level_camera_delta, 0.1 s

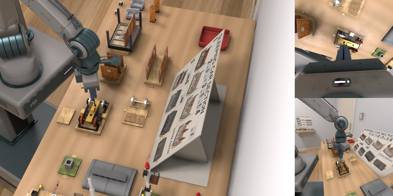R -191 1084 915, 0 100 0, 18 0 -98, 2. Camera 1190, -1 77 64, 100 1 0

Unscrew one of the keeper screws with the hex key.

R500501499500497500498
